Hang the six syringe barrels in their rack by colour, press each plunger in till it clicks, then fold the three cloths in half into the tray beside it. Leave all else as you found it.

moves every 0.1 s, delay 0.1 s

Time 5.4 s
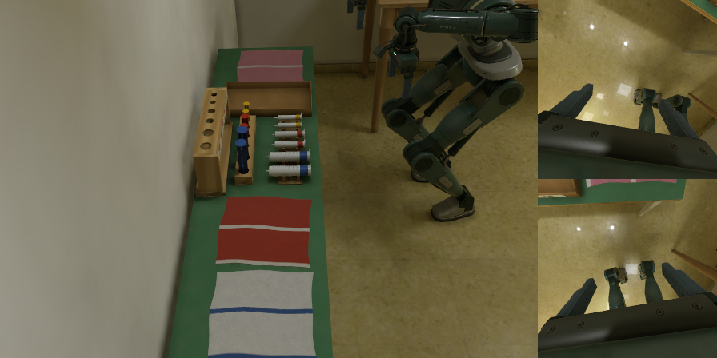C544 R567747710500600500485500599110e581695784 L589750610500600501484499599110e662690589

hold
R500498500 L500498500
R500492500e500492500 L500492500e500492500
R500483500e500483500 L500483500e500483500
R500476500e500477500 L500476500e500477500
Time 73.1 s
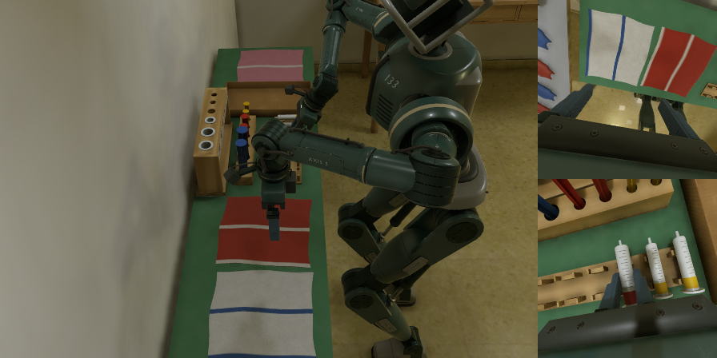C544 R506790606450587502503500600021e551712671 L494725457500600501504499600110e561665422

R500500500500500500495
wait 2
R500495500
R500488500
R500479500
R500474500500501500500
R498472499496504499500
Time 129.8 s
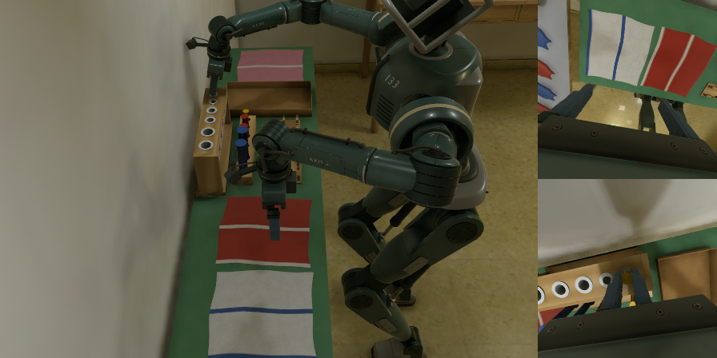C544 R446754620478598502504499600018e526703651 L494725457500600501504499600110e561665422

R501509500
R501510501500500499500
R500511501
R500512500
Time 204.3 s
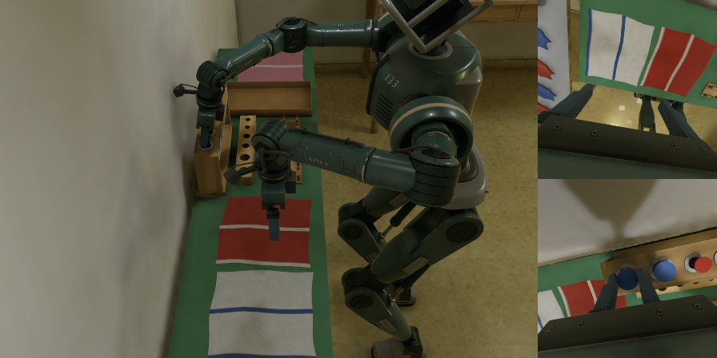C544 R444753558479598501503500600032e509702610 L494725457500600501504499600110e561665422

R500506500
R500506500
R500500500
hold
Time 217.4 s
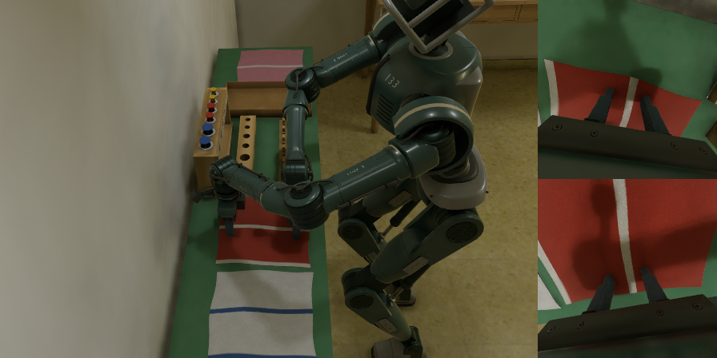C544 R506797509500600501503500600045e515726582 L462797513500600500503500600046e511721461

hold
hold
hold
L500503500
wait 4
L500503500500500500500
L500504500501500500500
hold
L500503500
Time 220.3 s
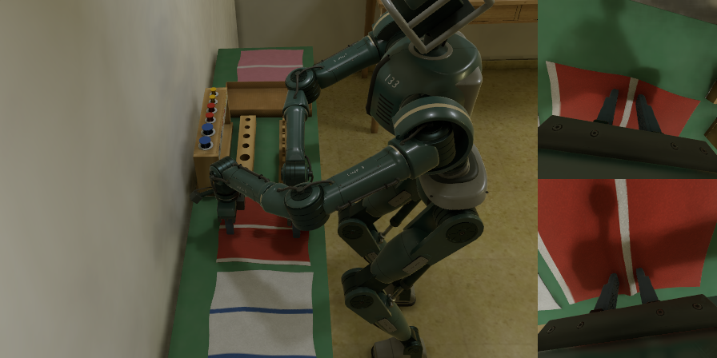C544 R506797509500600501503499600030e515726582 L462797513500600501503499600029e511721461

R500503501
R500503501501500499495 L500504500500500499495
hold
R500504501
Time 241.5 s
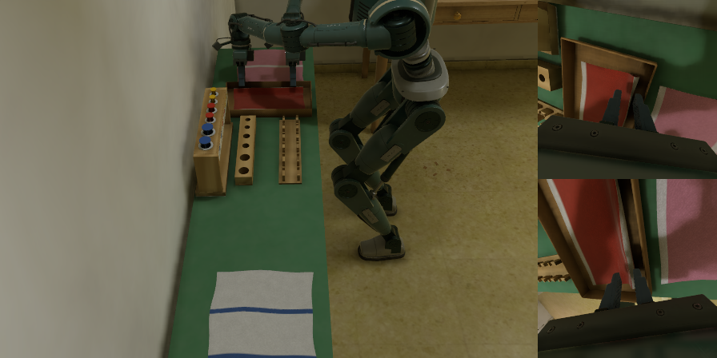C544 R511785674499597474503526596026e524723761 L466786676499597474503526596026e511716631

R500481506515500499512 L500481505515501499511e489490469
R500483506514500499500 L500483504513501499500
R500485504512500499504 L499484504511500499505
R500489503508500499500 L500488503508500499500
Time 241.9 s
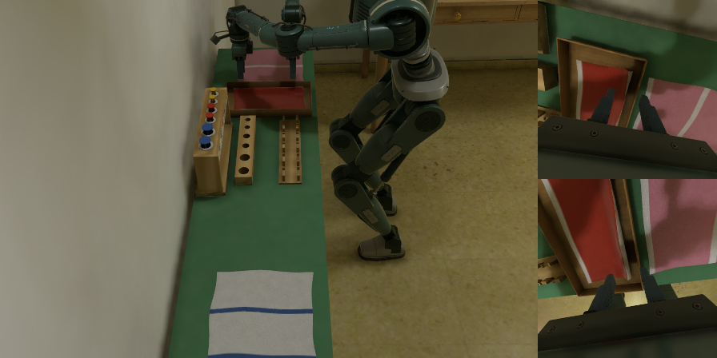C544 R511777676499600494503506600045e518716753 L466778678499600493504507600045e508713619

R500492502505500500500 L500492502505500499500
R500495501 L500496501
hold
R500500500
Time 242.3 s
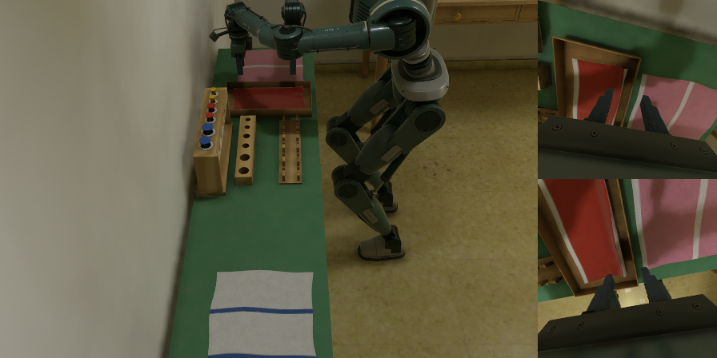C544 R511774677499600500503500600045e517714751 L466774679500600500503500600046e508712617

hold
hold
B500497500
B500490500
B500483500
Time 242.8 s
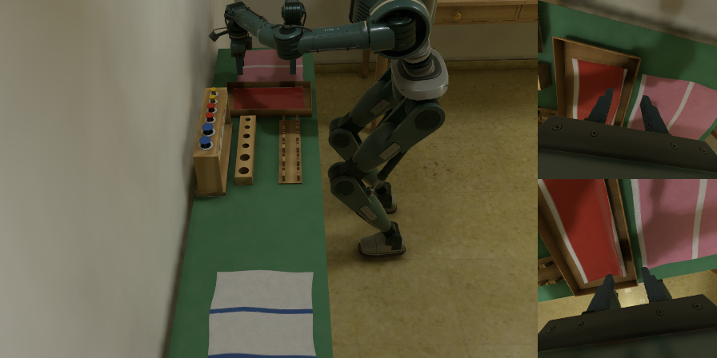C544 R511774678499600500503500600045e517714753 L466775680500600500503500600046e508712619

B500476500
B500471500
B500468500
B501466500
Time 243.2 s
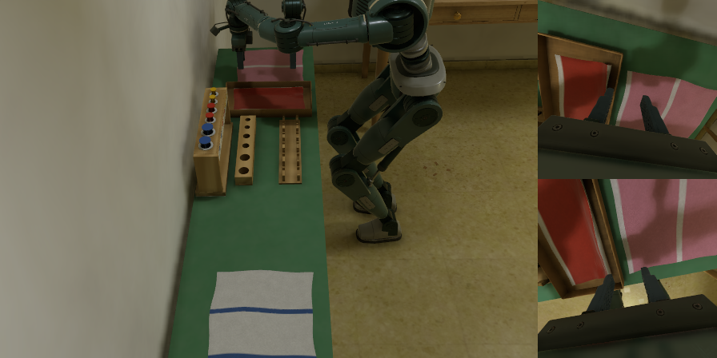C544 R511774690499600500503500600045e518714764 L466775691500600499503500600046e508712630

B501465500
B500466500
B500469500
B500473500
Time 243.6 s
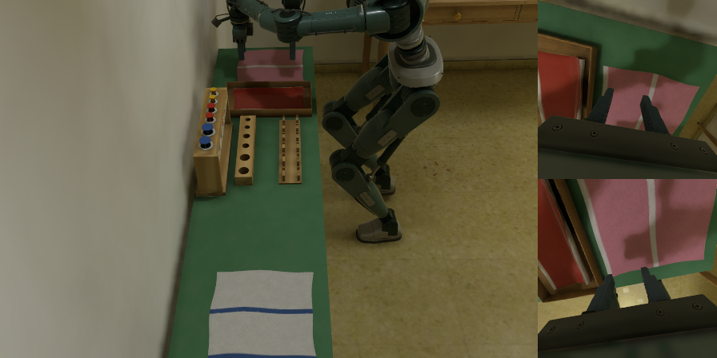C544 R512774704499600500503500600045e518714779 L467775706500600499503501600046e508712645

B500479500
B500485500
B500492500
hold
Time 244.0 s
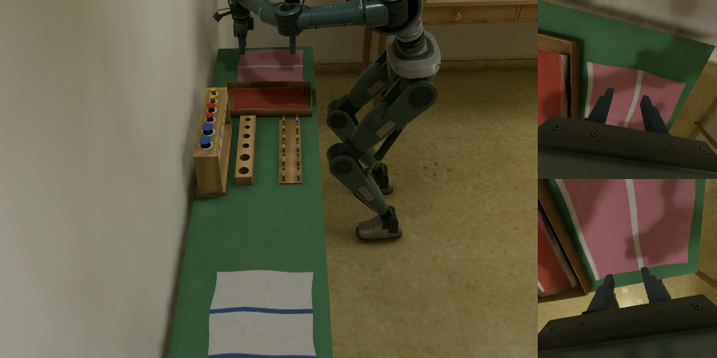C544 R512774711499600500503500600045e518714786 L467775713500600499503501600046e509712652

hold
hold
hold
hold
R500503501 L500503501
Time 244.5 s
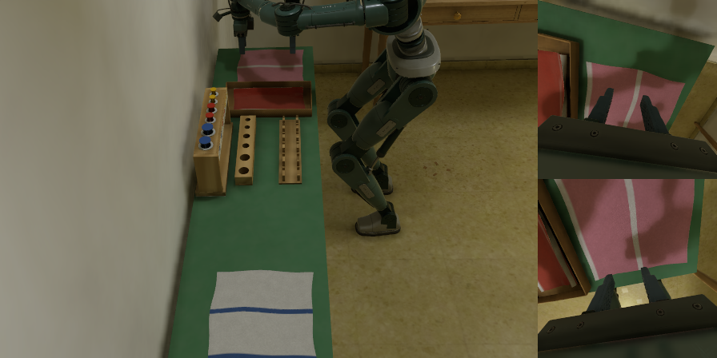C544 R512774711499600500503500600045e518714786 L467775713500600499503501600046e509712651

R500506503 L501506502
R501511505 L501512505
R501515506 L502516506
R501519507 L502518507501500500500
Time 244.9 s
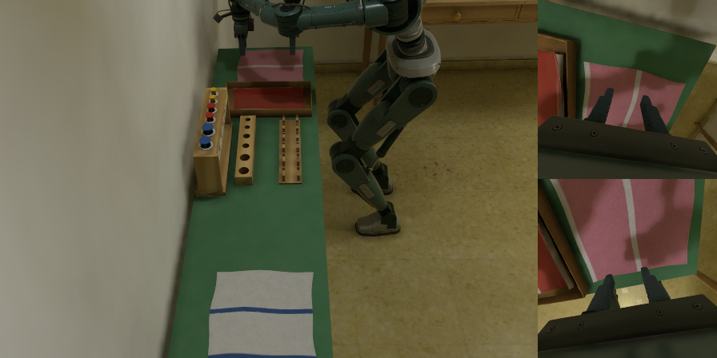C544 R512778712499600500503500600045e519716787 L467778714500600499503501600046e509715654

R501520508 L502519508
R501520507501500500500 L502520507
R501520506 L501520507501500500500
R501520505 L501520505
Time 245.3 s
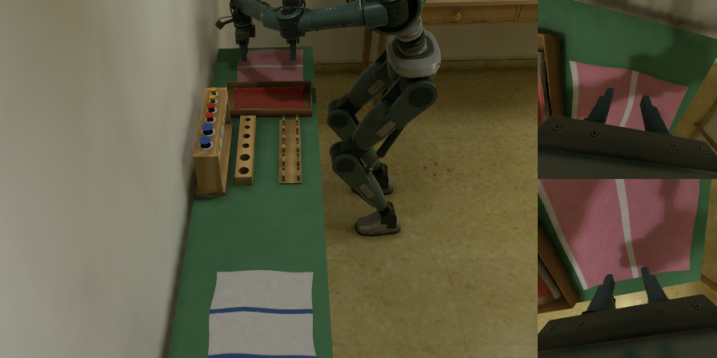C544 R512786715499600501503499600045e521720789 L468786717500600500503500600046e511719657

R501520504500500499500 L501520504
R500517502 L501517502
R500514501 L500514501
R500510500 L500510501
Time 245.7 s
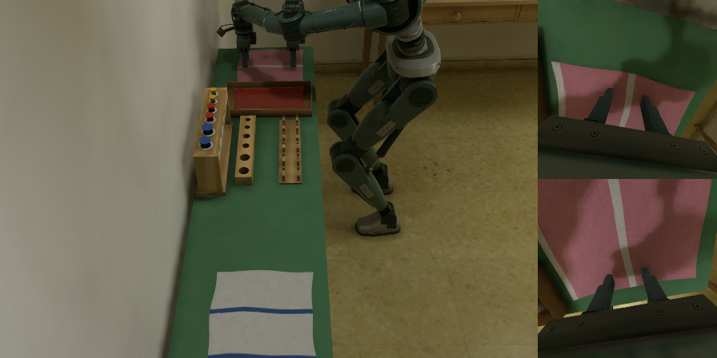C544 R512794717500600501503499600045e522723789 L468794718501600501503499600046e513723660

R500507500 L500507501
hold
L500501500501500500500
hold
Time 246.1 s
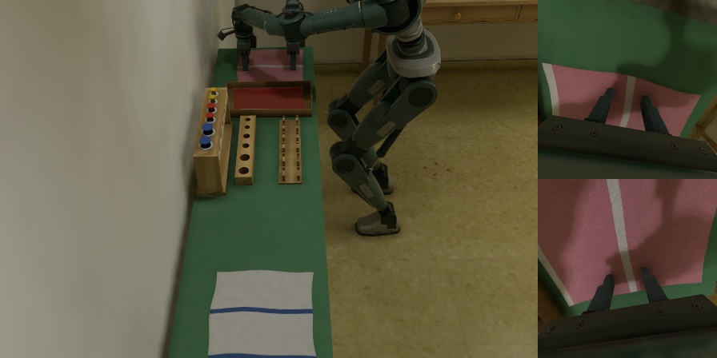C544 R512796717500600501503499600045e522724789 L468797719500600501503499600046e513724661

hold
L500500500
R500501500 L500501500
R500503500 L500503500
R500503500 L500504500
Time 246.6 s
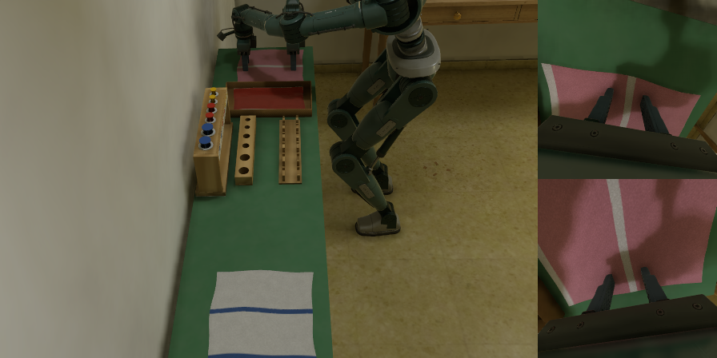C544 R512796717500600501503499600045e522724789 L468797719500600502503498600046e513724660

R500503500 L500503500
R500504500 L500504500
hold
R500503500 L500504500500500500500
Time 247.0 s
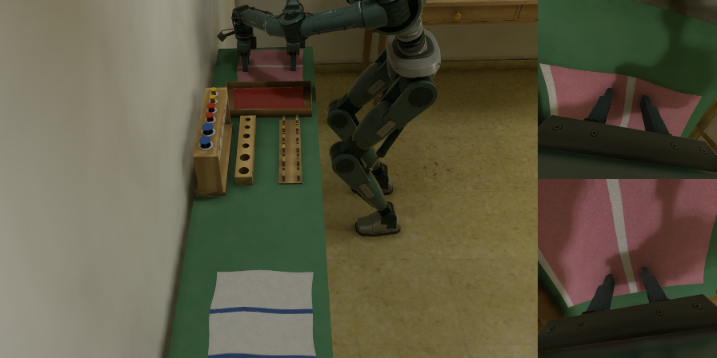C544 R512797717500600501503499600045e522725789 L468797719500600502503498600046e513725661

L500503500
hold
hold
hold
R500502500
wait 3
R500503500 L500503500500500500500
hold
hold
R500503500500500500496 L500504500500500500495
hold
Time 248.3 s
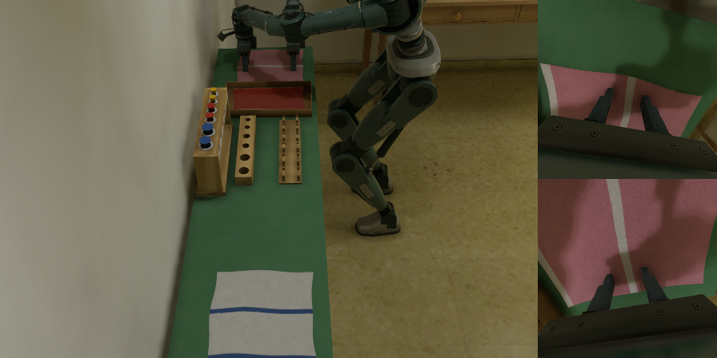C544 R512797717500600501503499600044e522725789 L468797719500600501503499600046e513725661

hold
L500503499
R500503501500500500496 L500503499500500500496
hold
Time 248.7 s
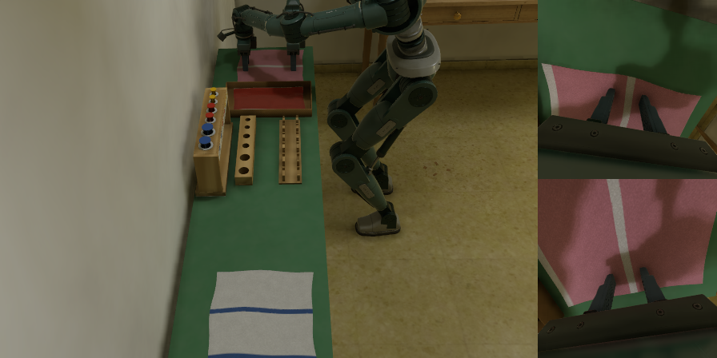C544 R512797717500600501503499600039e522725789 L468797719500600501503499600038e513725661

hold
L500504500
R500503500500500499496 L500504500500500500496
hold
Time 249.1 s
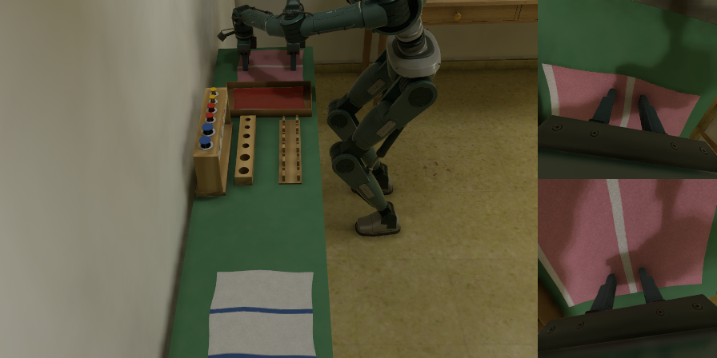C544 R512797717500600501503499600035e522725789 L468797719500600501503499600035e513725661

L500503499
hold
R500503500500500500495 L500503500500500500496
hold
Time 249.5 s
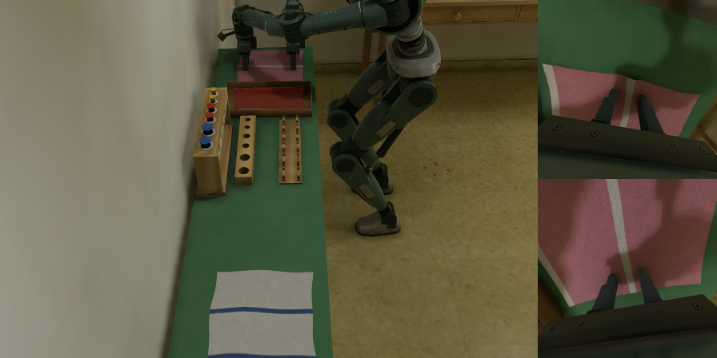C544 R512797717500600501503499600031e522725789 L468797719500600501503499600032e513725661

L500504500
hold
R500503501500500500497 L500503499500500500496
hold
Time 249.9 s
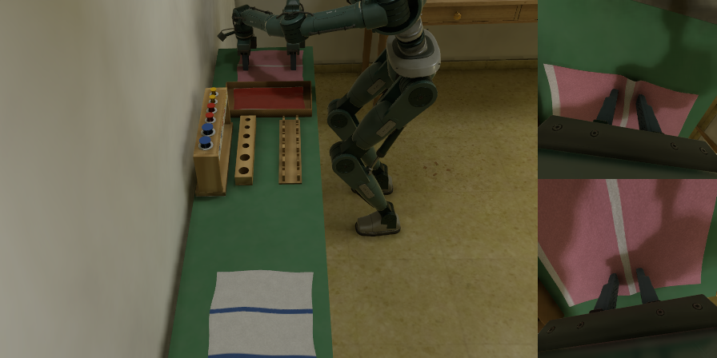C544 R512797717500600501503499600028e522725789 L468797719500600501503499600028e513725661

hold
L500504500
R500503501500500500495 L500504500500500499496
hold
R500503500 L500503499
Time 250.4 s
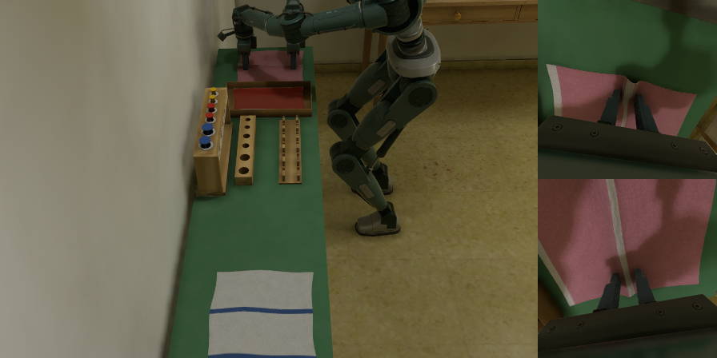C544 R512797717499600501503499600024e522725789 L468797719500600501503499600025e513725661

hold
R500503500500500499496 L500504500500500500496
hold
L500503500
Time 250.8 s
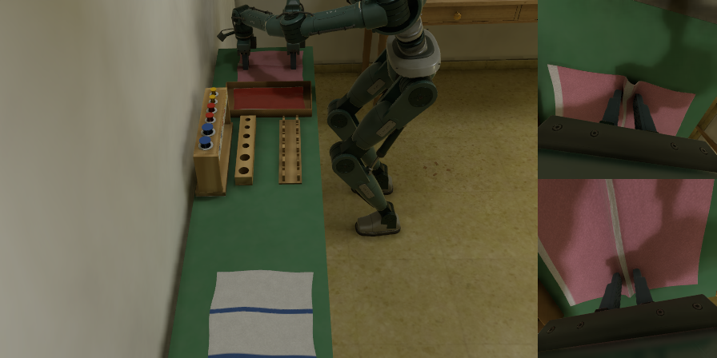C544 R512797717500600501503499600021e522725789 L468797719500600501503499600021e513725661

hold
R500503500500501500496 L500503500500500500496
hold
R500503500500500500500 L500504500
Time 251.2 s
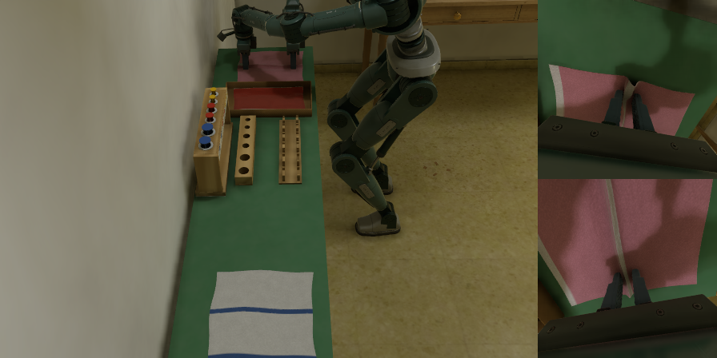C544 R512797717500600501503499600017e522725789 L468797719500600501503499600017e513725661

hold
R500503501500500500496 L500503500500500500495
hold
L500504499
hold
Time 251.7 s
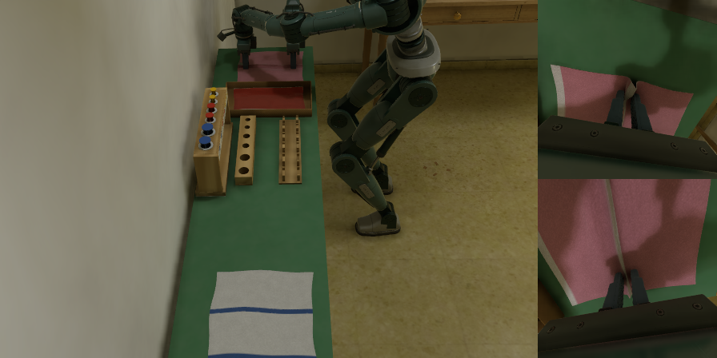C544 R512797717500600501503499600014e522725789 L468797719500600501503499600013e513725661

R500503500500500499496 L500503499500500500497
hold
L500504499
R500503500500500500500
R500503500500500500497 L500504499499500500496
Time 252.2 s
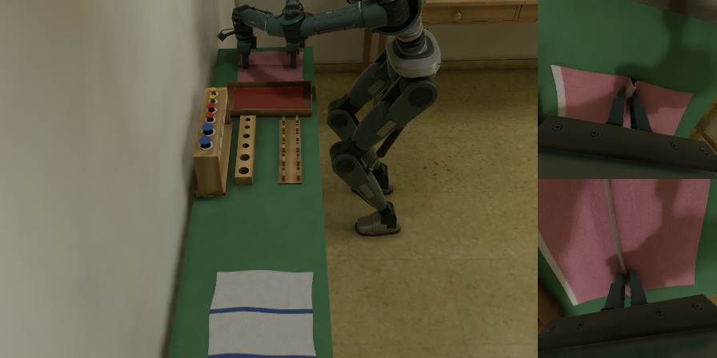C544 R512797717500600501503499600010e522725789 L468797719500600502503498600011e513725661

L500503499
R500503501500500500503
L500504498
R500503501500500500495
hold
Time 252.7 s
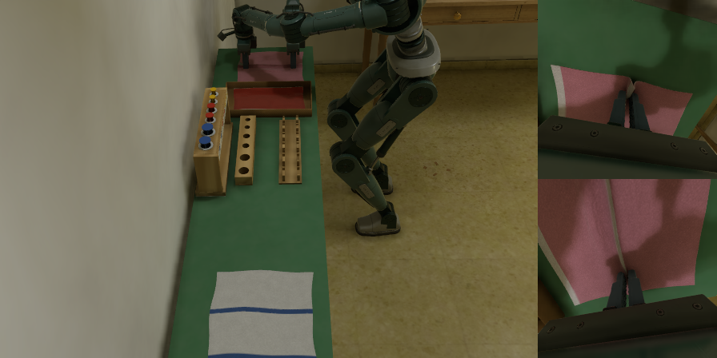C544 R512797717500600501503499600006e522725789 L468797719500600501503499600008e513725661

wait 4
R500504502
hold
hold
R500503502
hold
hold
hold
L500503498
hold
L500504499
hold
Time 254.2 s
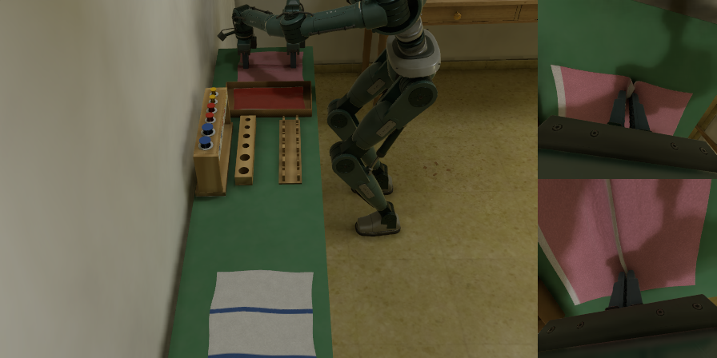C544 R512797717500600500503500600002e522725789 L468797719500600501503499600008e513725661

R500504502
hold
hold
R500503501
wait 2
L500503498
hold
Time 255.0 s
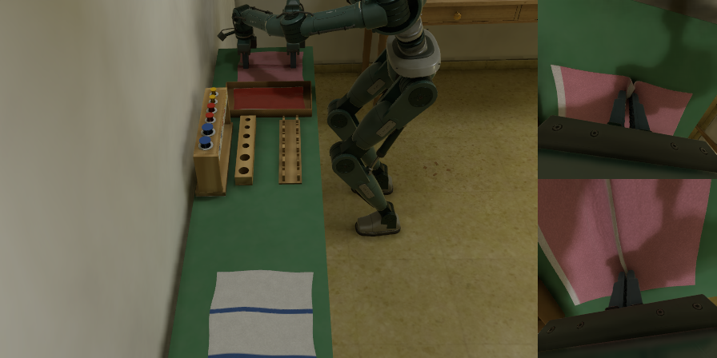C544 R512797717500600500503500600002e522725789 L468797719500600501503499600008e513725661

hold
L500504499
hold
hold
R500504502
hold
R500503502
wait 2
L500503498
hold
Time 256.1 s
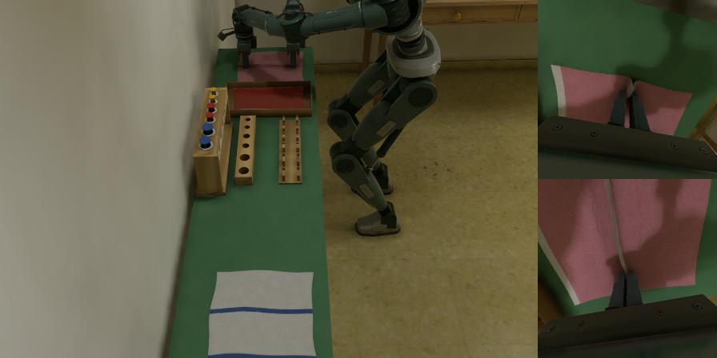C544 R512797717500600500503500600002e522725789 L468797719500600501503499600008e513725661

hold
L500504499
R500504502
hold
hold
R500503502
hold
hold
L500503498
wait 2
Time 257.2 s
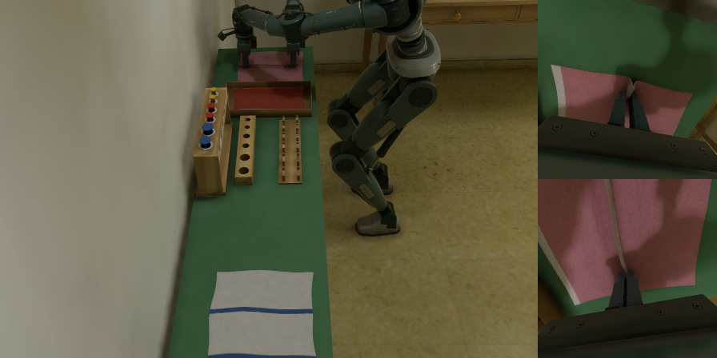C544 R512797717500600500503500600002e522725789 L468797719500600501503499600008e513725661

R500504502 L500504499
hold
R500503502
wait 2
R500502502 L500502498
R500500502 L500500498
